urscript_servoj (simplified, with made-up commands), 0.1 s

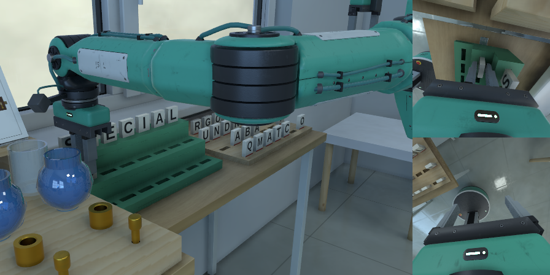R joints 115 53 -89 117 -67 102 -114, 468 -236 266, 0 0 -100, 0 -100 0, 110. L joints 98 93 -100 85 90 -88 -85, 439 719 62, 0 -1 -100, 97 22 0, 21. Torso joints 475. Base. Camera -266 1002 369, 73 -60 -32, -63 -78 2
right: servoj([2.0077, 0.9312, -1.5572, 2.0392, -1.1684, 1.7721, -1.9902])
right: rq_move(0)
left: servoj([1.7134, 1.6170, -1.7395, 1.4863, 1.5709, -1.5400, -1.4749])
left: rq_move(207)
set_torso([0.475])
set_base([0.000, 0.000, 0.0000])

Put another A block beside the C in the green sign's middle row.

left: servoj([1.7327, 1.6159, -1.6976, 1.4888, 1.5650, -1.6000, -1.4715])
set_base([0.000, 0.000, 0.0001])
